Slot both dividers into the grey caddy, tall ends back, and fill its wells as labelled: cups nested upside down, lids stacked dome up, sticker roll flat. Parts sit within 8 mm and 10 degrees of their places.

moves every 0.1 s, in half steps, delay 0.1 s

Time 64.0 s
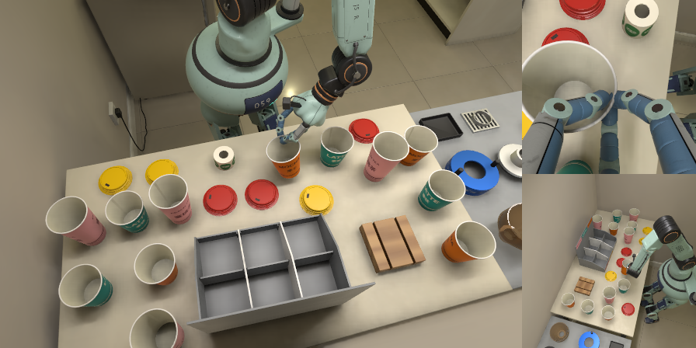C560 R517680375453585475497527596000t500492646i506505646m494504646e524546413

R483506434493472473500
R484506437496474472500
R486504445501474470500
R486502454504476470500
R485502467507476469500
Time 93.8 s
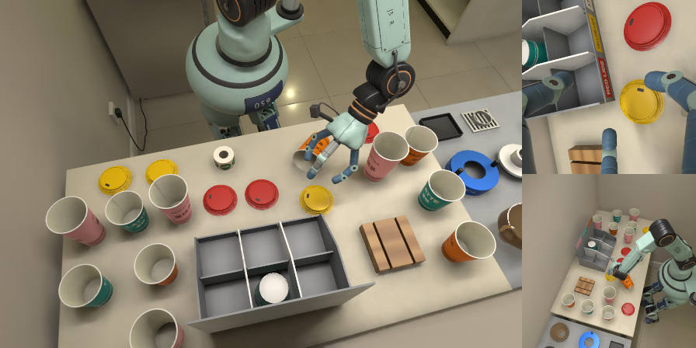C560 R539671355451573452544568558082t500451646i542524646m458525646e534551412

R525522606475488518500
R522528604475488515500
R521534601473486514500
R520540596470484515500
R518550590471484513500
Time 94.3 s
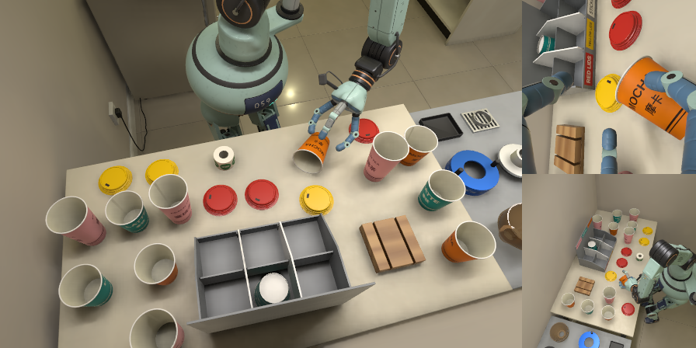C560 R545679383449549429525587543082t500451646i542524646m458525646e557563426

R517558577472484511500
R512556561474486508500
R508548542481488505500
R503532523489492503500
R502514508
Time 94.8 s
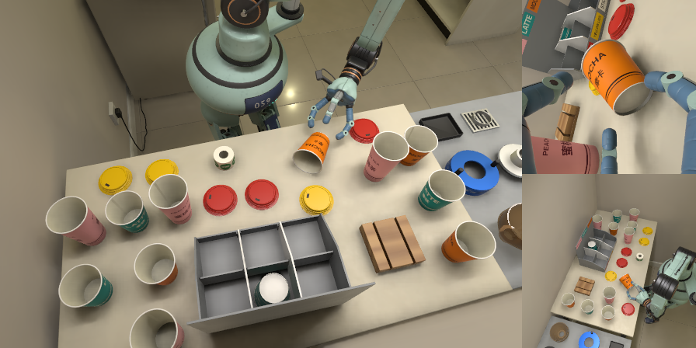C560 R549691397456529415514596526082t500451646i542524646m458525646e576586442

hold
hold
hold
R492522486
R484540472t500505500i495498500m504497500
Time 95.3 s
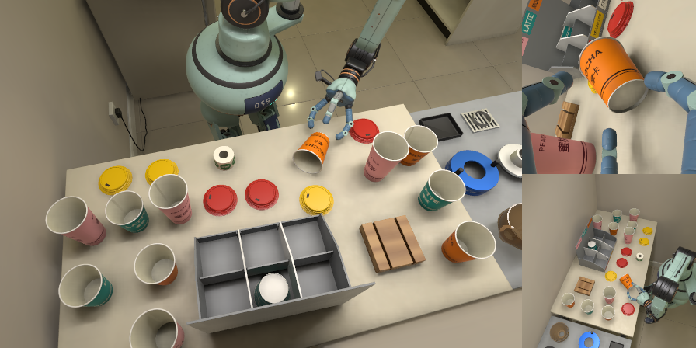C560 R548693396456529415514596526082t500451646i542524646m458525646e577588441

R480534463
R480520463t500505500m504497500
R486510477t500505500i496498500m504497500
R495504492500498500500t500505500i496498500m504498500
R500500500t500505500i496498500m504498500
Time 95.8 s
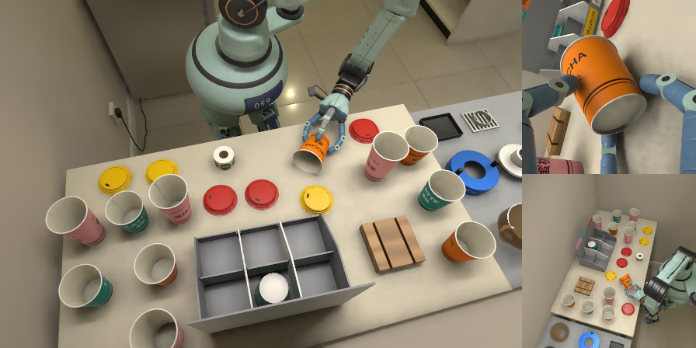C560 R544698389456529415514596526067t500459646i536521646m463521646e579594434

Rt500505500i496498500m504498500
Rt500499500i500499500m504498500
Rt500502500i497498500m503498500
Rt500506499i492495499m507496499
Rt500511497i488494497m510494497
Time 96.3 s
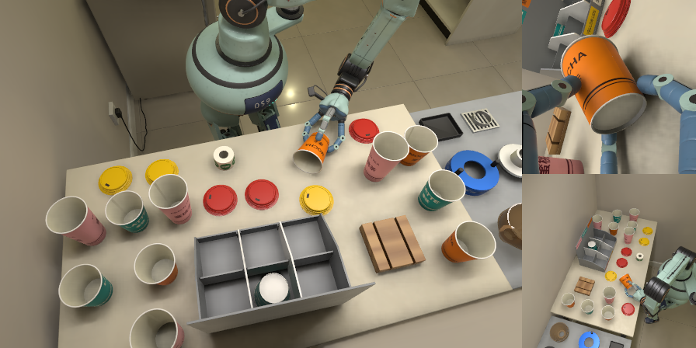C560 R544698389457529415514596526063t500461647i535520647m466520647e579594434

R500496500t500509498
R499474497500502500500t500507499i491495498m508495498
R499454495499504497500t500505499i492496498m508496498
R496452484499512490500
R491460472499522486500t500502500i493498499m507498499
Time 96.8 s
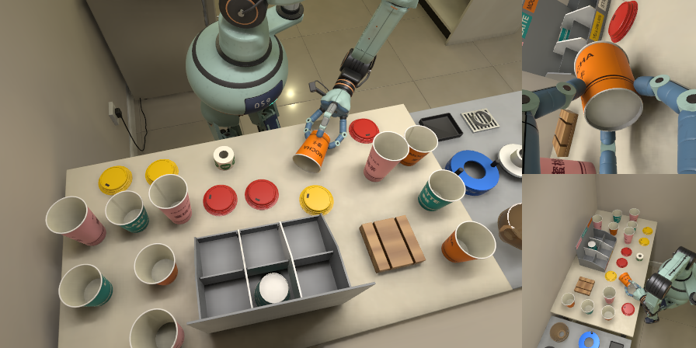C560 R544690387453531418520595524056t500466646i533518646m467518646e574585432

R487468460499528483500t500501500m507499499
R486472454498530480500i494499499
R483472450498532480500
R482472448496532479500m506499499
R482474445496530479500
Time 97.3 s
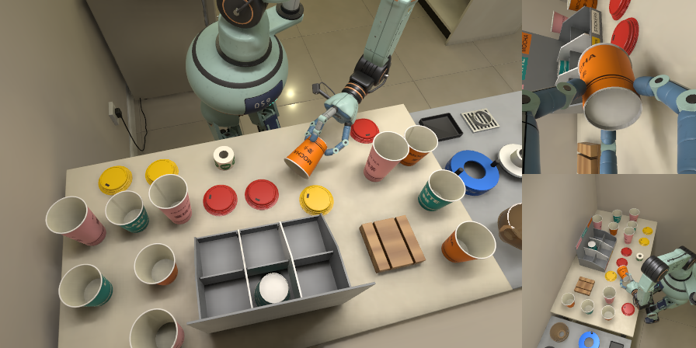C560 R539683376439539431541590515056t500465646i532518646m468518646e562573418

R482474445497530477500i494500499
R480474444497530477500
R477474444497530477500m506500499
R476474443496530479500i496498499m504498499
R477472442496530479500
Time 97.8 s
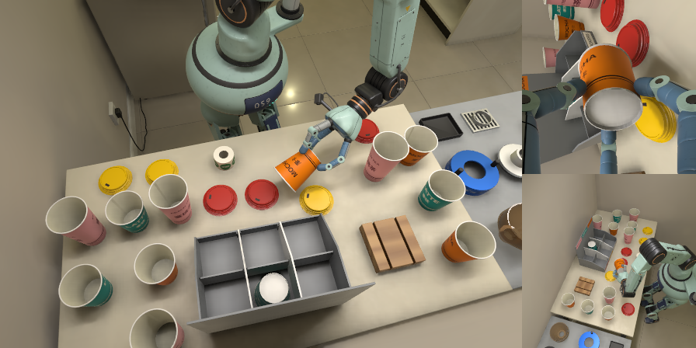C560 R533676361431551449561580497056t500466646i532518646m468518646e548563408

R477472442495530476500
R474474442495530476500
R472474441495528476500
R472474441495528476500
R472474441495528476500m505499499
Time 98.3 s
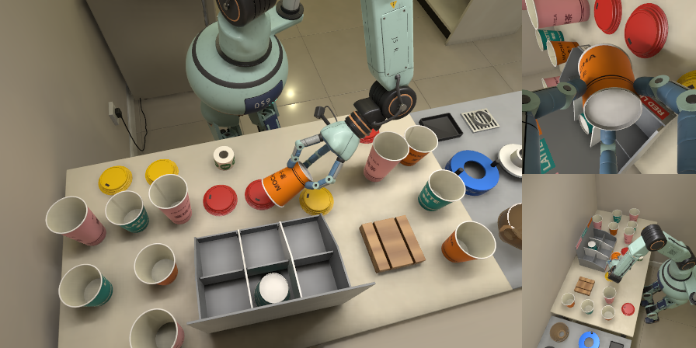C560 R526669345432565466573564476056t500466646i532518646m467518646e534557403

R472474441494528478500
R471474443494528478500
R468476444494528475500
R467476443494528475500
R467474443494528475500
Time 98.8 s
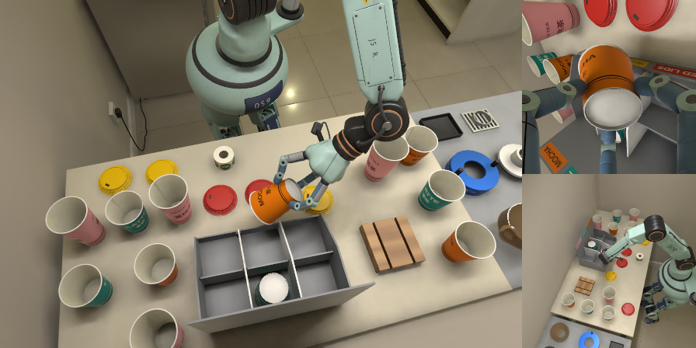C560 R516662328442579481575543450056t500466646i532518646m468518646e523554398

R467474443494528475500
R467476443494528475500
R466478444494528475500
R466478444492528474500
R464480443491526476500
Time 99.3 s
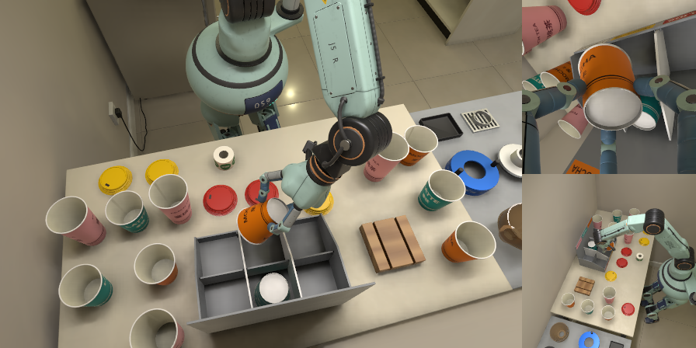C560 R507656313458590489567522429056t500466646i532518646m468518646e514555393

R463482445491526476500
R462484447492528474500
R460486446492528474500i495499499
R460490446492526474500
R460494446492526474500
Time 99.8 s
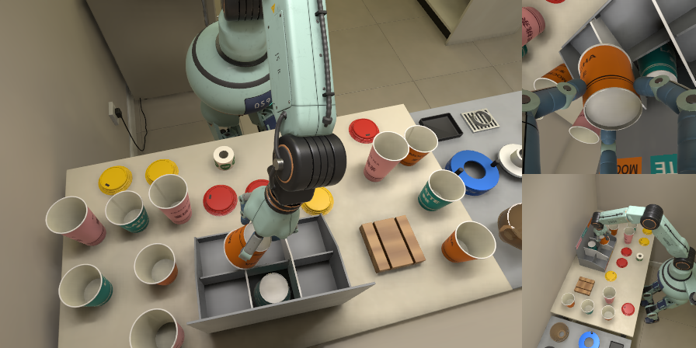C560 R497652299478597491549503413056t500466646i532518646m468518646e505558386

R457496447492526474500
R457500447492526474500
R458504449492526474500
R459508452491524476500
R467508462492520481500
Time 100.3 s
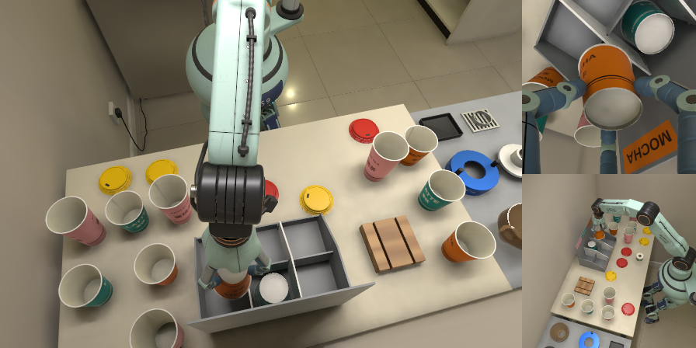C560 R487653286497599487528489405056t500466646i532518646m468518646e494566377

R477506472495514485500
R488502486
R496502495499502497500
R500500500
hold
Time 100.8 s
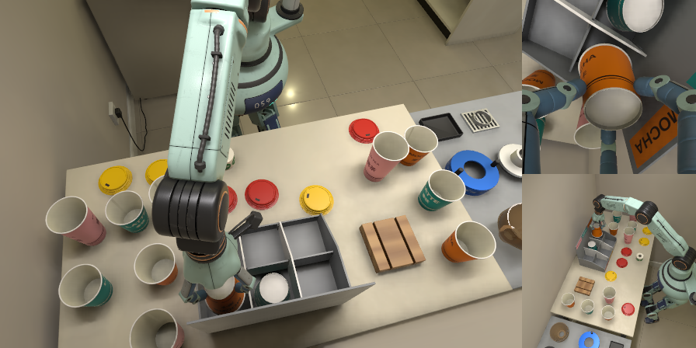C560 R484653282503599485520485403056t500466646i532518646m468518646e491569375

hold
hold
R497504489504500500500
R494510483509500501500
R495528485
R499548495
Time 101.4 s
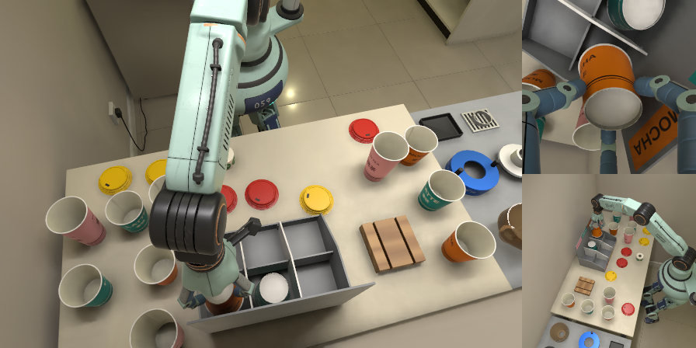C560 R483658280503599489521489403056t500466646i532518646m468518646e490575371

R502566501
R501580503
R500580500
R500574500
R500558500500500500500
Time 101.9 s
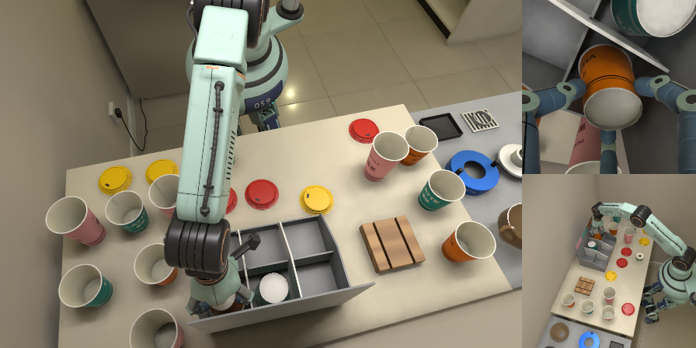C560 R483676280503599490521489403056t500466646i532518646m468518646e490582367

R500542500i496500499m503499499
R500522500i499500500m501500500
Rt500499500i501500500m499501500
Rt500496500i503501500m497501500
Rt500494500i504503500m495502500
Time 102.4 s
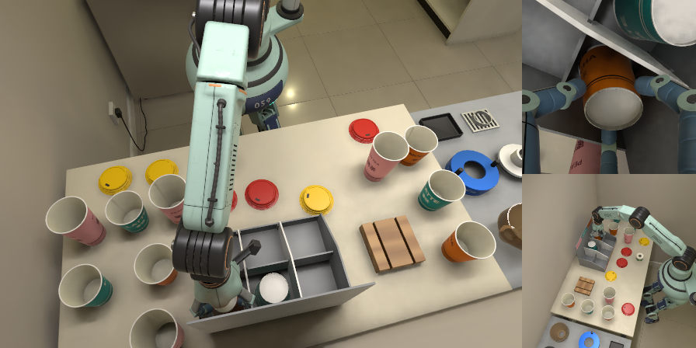C560 R483681280502599489521489403059t500463646i534519646m468519645e490584366

Rt500493500i505504500m493504501
Rm492505501
Rm491505501
Ri503502500m490505501
Rt500499501m489505502
Ri504502501
Rm488505501
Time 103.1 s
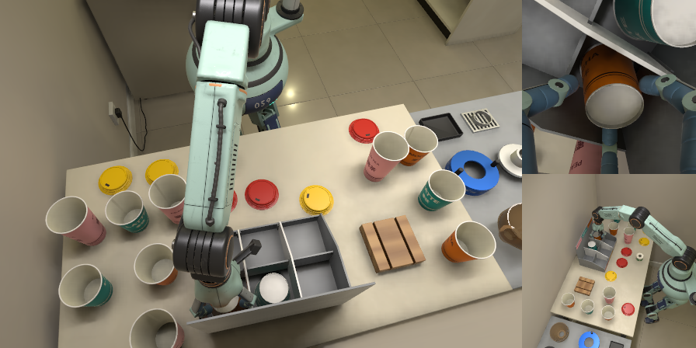C560 R483681280502599489521489403068t500457647i536522647m465521647e490584366

Ri505501501m488505500
Rm487505500
Ri506501500m486505500
R497500498
R497480498m485506500
R494458499502500501500t500506500i498497501m499498501
R477448503502498508500t500512500i490494500m508494500
R458446508501496517500t500512500
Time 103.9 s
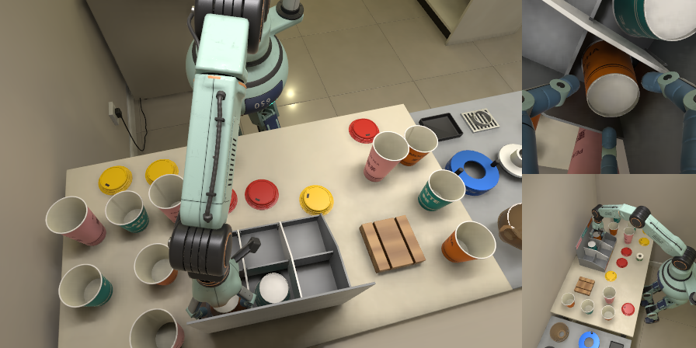C560 R481674280500599490522490403066t500462647i536520647m462522648e490581368

R433454511502492524500t500513499i488494499m511494499
R412464510501490529500t500506500i489494500m512494500
R400478508501490533500t500505500i490495500m511494500
R397490501501490533500t500504500i495498500m505497500
R396504494501490533500t500501500m502499499
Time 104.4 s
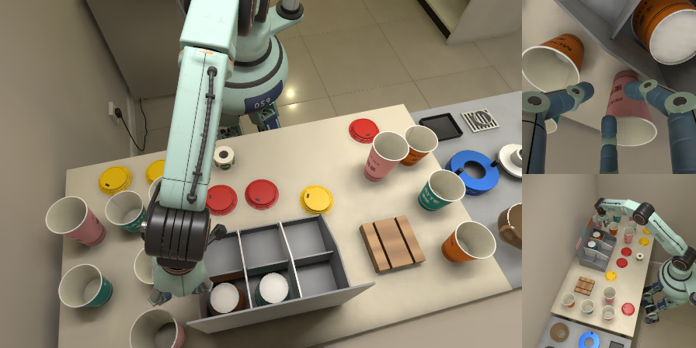C560 R454666282473596490532499405034t500476647i521513647m477513647e486577370

R396514487501490533500t500505498i494496497m507496497
R396520482499490532500t500501500i499499500m501499500
R397522481498488531500t500504499i495497498m505497498
R403522479498488531500t500507498i492495497m508495497
R407522480498490531500t500499501i502501501m500500501
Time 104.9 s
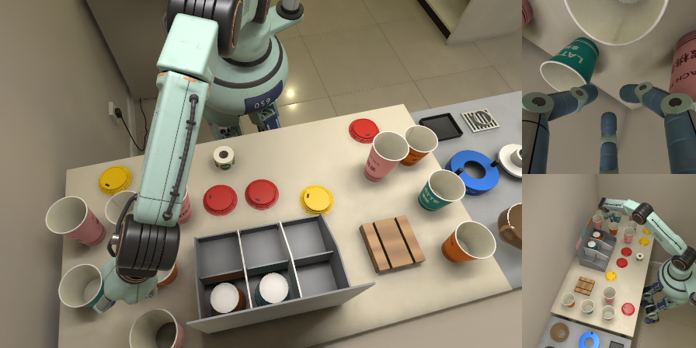C560 R429670278450586486540508409022t500481645i516509645m483510645e479585366

R424520483497490524500m497502502
R445514486497492517500
R472506493498496511500
hold
hold
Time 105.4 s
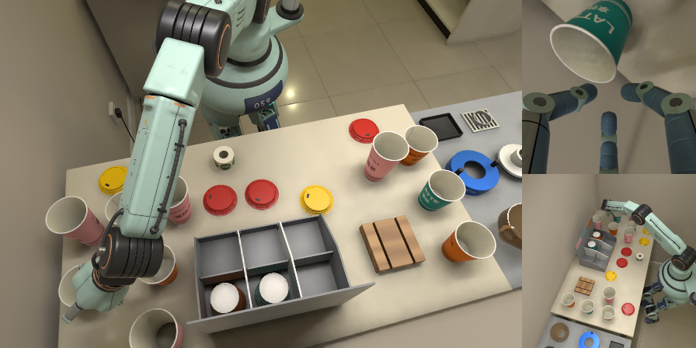C560 R416673275440578482543513411029t500477647i520511647m480511646e476591364

hold
R491526499
R482548499t500506500i496498500m504498500
R479556497
R481548496t500506500i495497500m504498500
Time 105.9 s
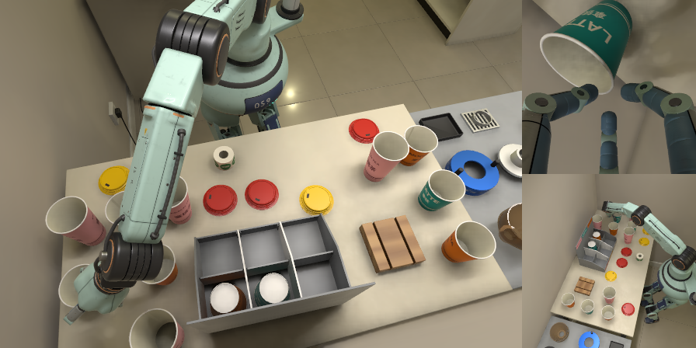C560 R413682275440578483543513411022t500483647i517510647m483510647e474597362

R490528497t500506500i495497500m504497500
R498510499t500506500i495497500m504498500
Rt500506500i495497500m504497500
Rt500506500i495497500m505498500
Rt500506500i495497500m504497500
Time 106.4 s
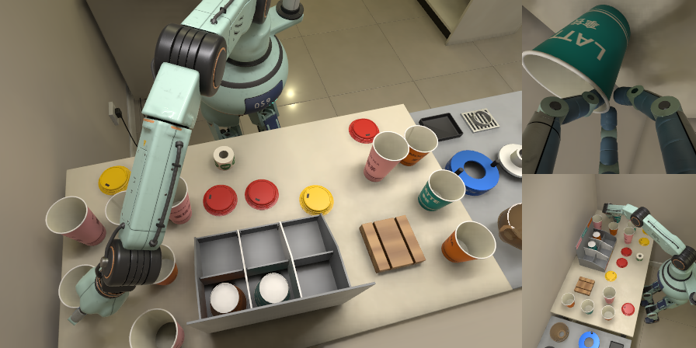C560 R412685275440578482543513411008t500490647i511506647m488507647e473600362

Rt500506500i495497500m505497500
Rt500501499i499499499m505497499
Rm506496499
Rt500505498i496497498m503497498
Rt500510496i491494496m505496496
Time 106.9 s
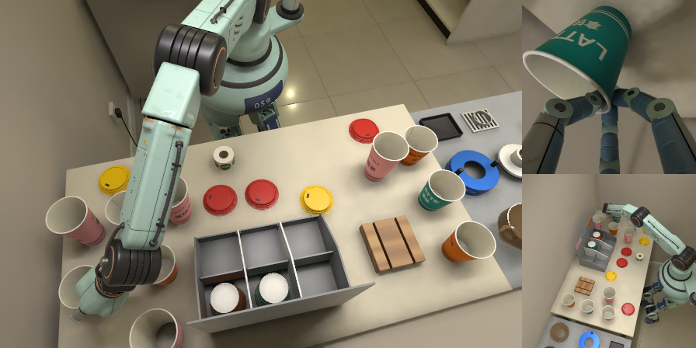C560 R412685275440578482543513411002t500492647i509505647m493505648e473600362

Rt500513494i487492493m509493493
Rt500513493i487491492m512491492
R500494500i489491492
R502474501501500498500
R508450507502500497500i490490493m511491493
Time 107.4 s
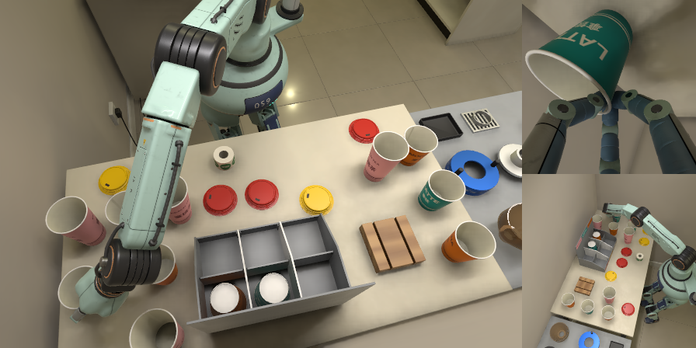C560 R413681275440578483543513411000t500494647i506505646m493505646e473598362

R519428518505500491500
R534414529509500485500
R546412537511498481500
R555418540512498479500
R567430544514498476500
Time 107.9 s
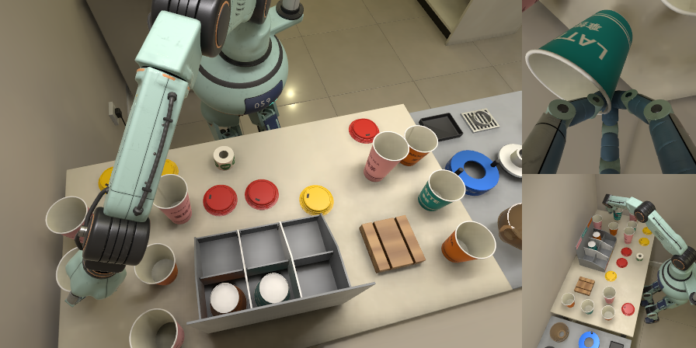C560 R422661283451586488546513412000t500494647i506505647m493505647e477580370

R577444546514498473500
R585462549514500473500i490490493m510490493
R591480550515500472500
R594496549513500470500
R594506549513500470500
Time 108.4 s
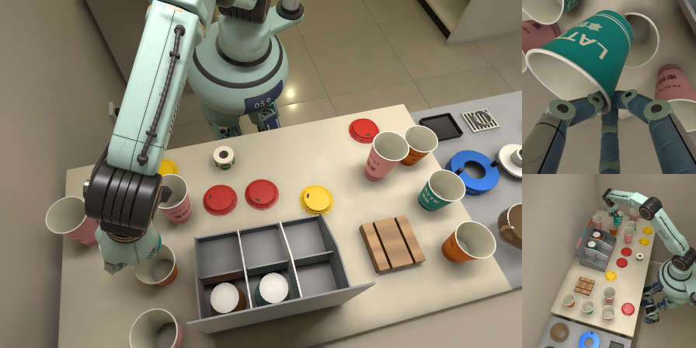C560 R449653297476597498551510414000t500494647i506505647m493505647e483566378

R592514553515498472500
R587520557515498472500
R585526560514500473500
R581530563516500473500i491489493m509490493
R578534565516500473500
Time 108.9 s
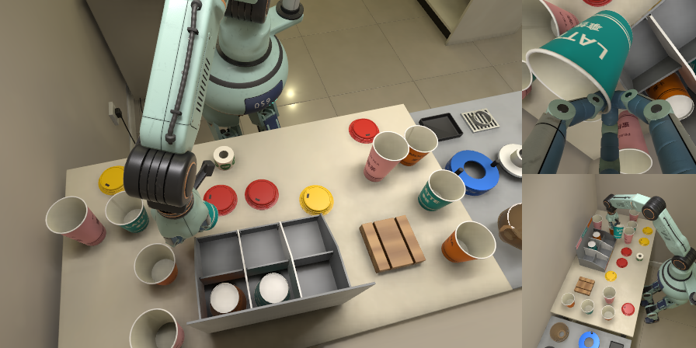C560 R470658311498600509554508416000t500494647i506505647m493505647e488560383

R577536567515498474500
R575538570515498474500
R572540571516500473500
R569540572516500473500
R569542572515498474500
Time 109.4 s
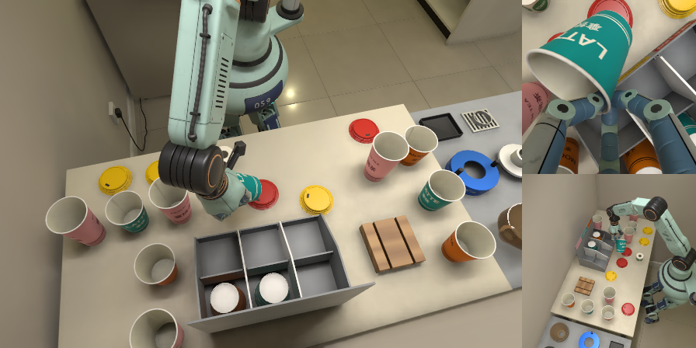C560 R491668329521595522556506418000t500493647i506505647m493505647e491558385

R569542572515498474500
R569544572515500474500
R568544573515500474500
R566544572515500474500
R565544571517500475500
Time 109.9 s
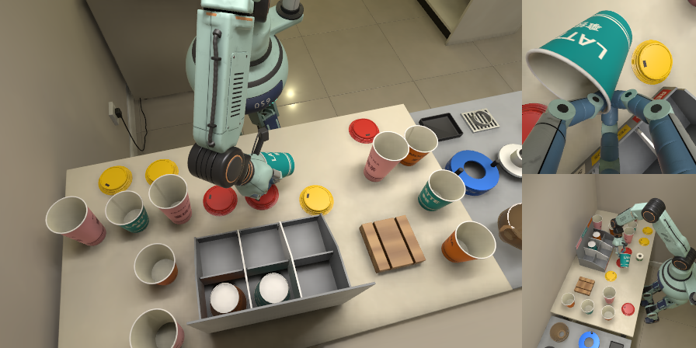C560 R512681351543583535559504419000t500493647i506505647m493505647e493560383

R561546569516500477500
R547548554511500481500t500513493i492489493m508490493
R532548536509500485500
R517544519
R507538509500500496500t500510495i493492495m506493495
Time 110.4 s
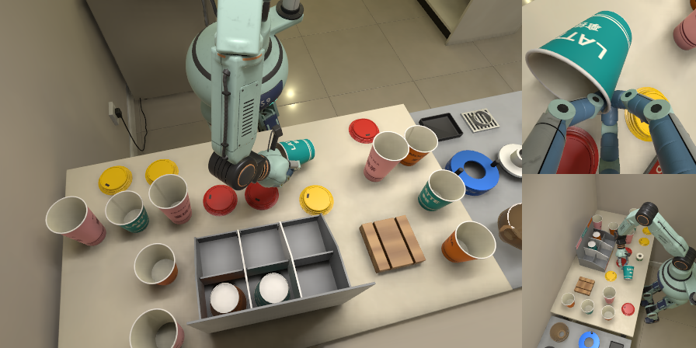C560 R522692361553574542559503420000t500493647i506504646m493505646e495569376

R502524504t500503499i498497499m502497499
Rt500499500i501500500m499500500
Rt500497500i503501500m497501500
Rt500496499i505502499m496502499
Rt500485498i513507499m487507499
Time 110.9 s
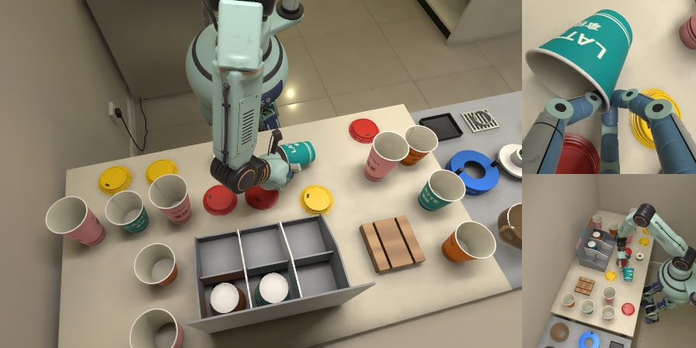C560 R522695362554573541559502419007t500489647i510506646m490507646e495571374

Rt500487499i511506500m489506500
Rt500492500i507503501m494503501
Rt500499500
Rt500501500
hold
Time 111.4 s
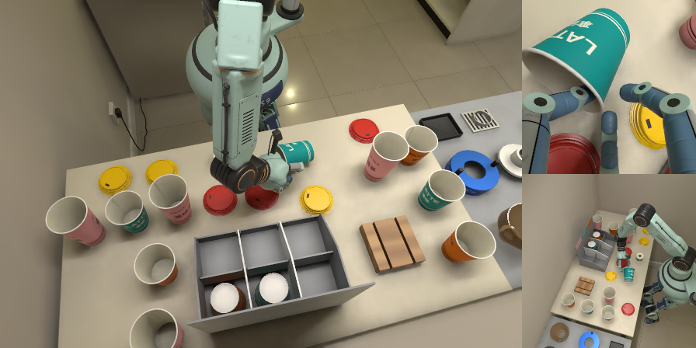C560 R522695362554573541559502419026t500479647i519510647m482511647e495571374

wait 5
R481490489
R464482478501498503500t500495500i505503500m495502500
R468478479499490509500t500483500i515509500m485508500
R484476484498482515500t500473500i523514500m477513500
R497474489495476520500
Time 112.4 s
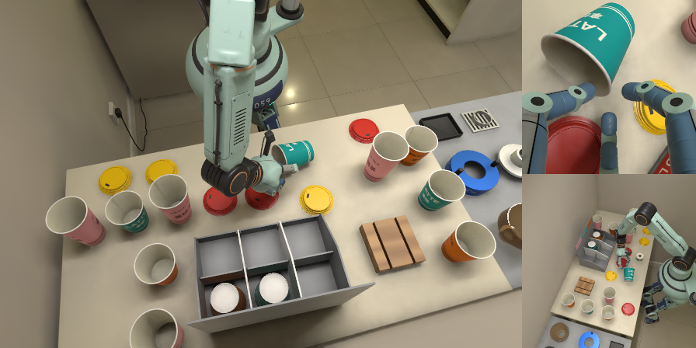C560 R516690358546577544564505424056t500462647i531518647m469517647e494568376

R503476495495472525500
R507476500495470527500
R510478503495470525500
R512480507495470525500m499501500
R514482511495470527500
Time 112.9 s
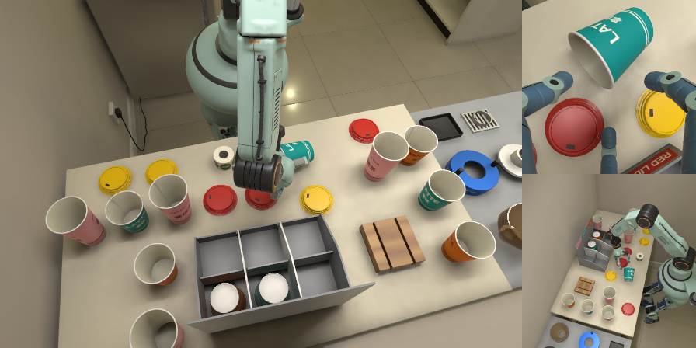C560 R516685358518586548579517441081t500451647i542525647m458524647e505562382

R519486516495472527500
R522486518495472525500
R523490521495470525500
R522490522495470525500
R523492523495470525500
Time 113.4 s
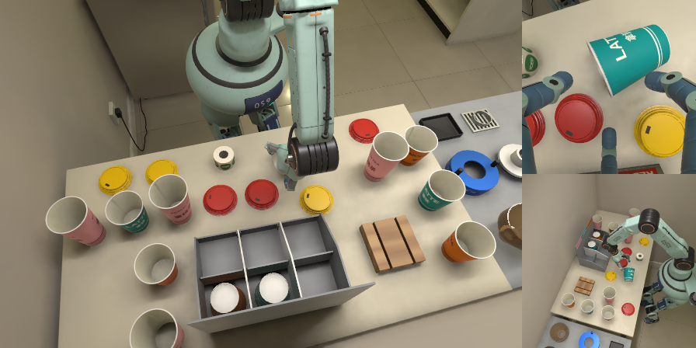C560 R521681362484588544586535462081t500451647i542525647m458524647e517559389

R524494526495472525500
R526496527494472526500
R526498527494472526500
R525498529495470525500
R524500530495470525500
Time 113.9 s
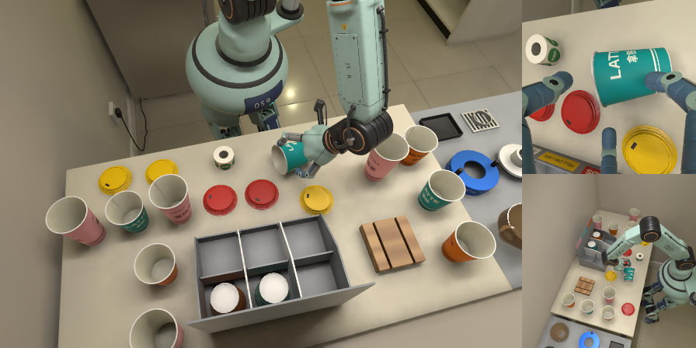C560 R527680369453583531583554483081t500451647i542525647m458524647e529559396

R524502530493472524500
R525504529492472525500
R523504528492470525500
R523508528493470524500
R521510527493472524500
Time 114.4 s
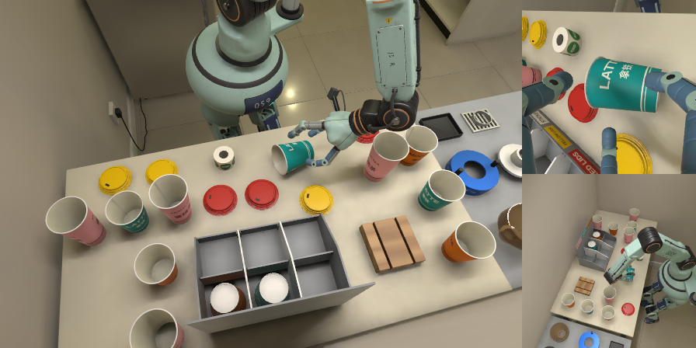C560 R533680376429570509570571500081t500451647i542525647m458524647e543564402

R521512527492472525500
R521516524490470524500
R520518521490470524500
R519522518490472524500
R519526516490472524500
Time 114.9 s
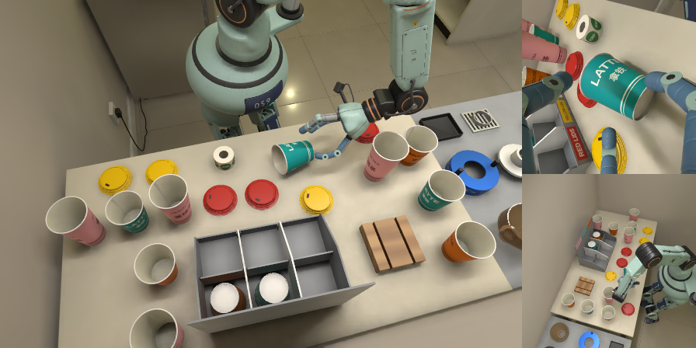C560 R538684382416551482550586510081t500451647i542525647m458524647e559574409

R517528515492472525500
R512528514493474524500
R507526511493480519500
R503520507494486515500
R501510503498492508500
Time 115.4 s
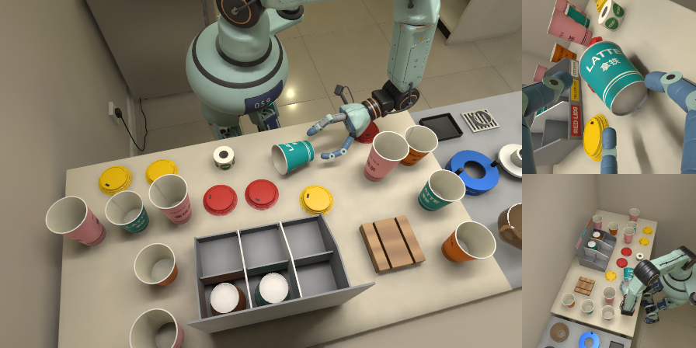C560 R542690385414531460528595512081t500451647i542525647m458524647e571589415

hold
hold
hold
R486520492
R472538485t500505500i496497500m504497500
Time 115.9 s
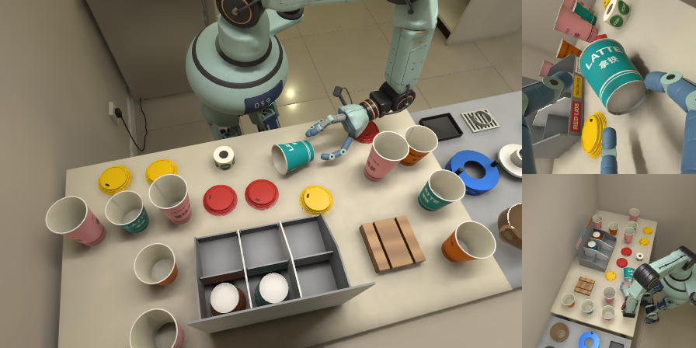C560 R541693385414529458526596512081t500451647i542525647m458524647e571591415

R463534480500498500500
R462520482t500505500i496497500m504497500
R474508489t500505500i495497500m505498500
Rt500505500m505498500
Rt500505500i495497500m505497500
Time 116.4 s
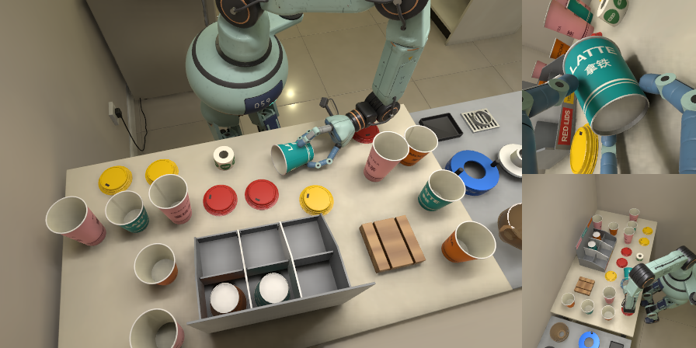C560 R533698381414529457526596513067t500459647i537521647m464521647e571594410

Rt500505500i499500500m500500499
Rt500505500
Rt500503499i495498499m506497499
Rt500505498i490494497m511494498
Rt500508498i486491496m515492497
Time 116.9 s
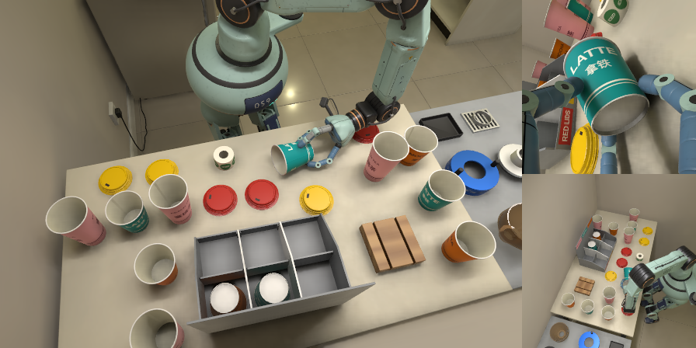C560 R533698381414529457526596513064t500462646i536520647m465520646e571594410

R500496500t500508498i487493497m513494497
R499476497499502497500t500507499i489495498m511496498
R499454495498504496500t500506499i490497498m510497498
R494448487496510491500t500504499m509497498
R491452476494516483500t500503499i491497498
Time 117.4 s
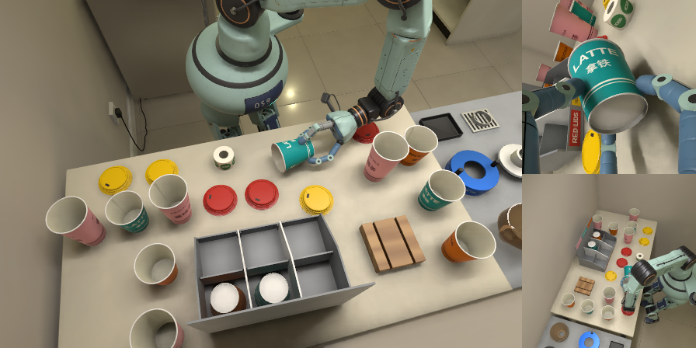C560 R533690380414532460530595510060t500464646i535519646m466519646e566585410

R490456466492520479500
R488460458491524476500
R486462454489526475500m508498498
R486464450488526474500m508498499
R487466448489526475500
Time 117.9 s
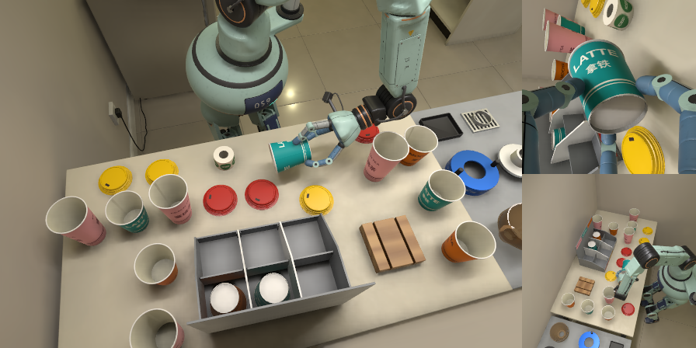C560 R529679369416548475551586492059t500464646i534519646m467519646e551570404

R487468443488526477500m507498499
R485470442488526477500
R485470442488526477500
R485470442488526477500
R484470441488524477500i493497499
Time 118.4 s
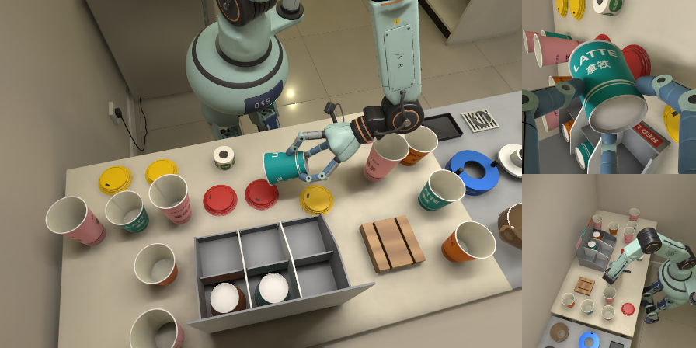C560 R526671353424564489564570469059t500464646i534519646m467519646e537562399

R484470441488524474500
R485472440488526474500
R482472440488526477500
R482472440488526477500
R482472440487526476500
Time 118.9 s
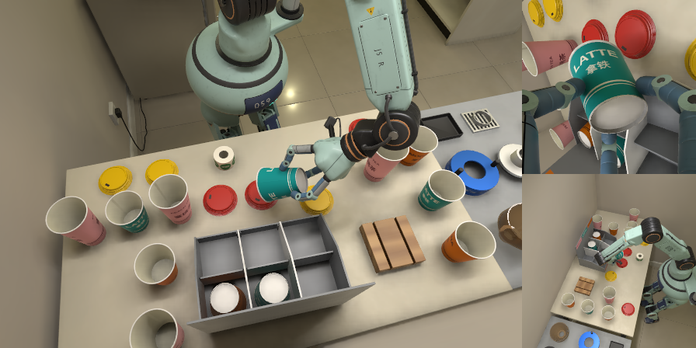C560 R521663336441581499567548444059t500464646i534519646m467519646e526557396

R482474440487526476500
R481474442487524476500
R481474442487524476500
R481474442485524475500
R479476441485526475500
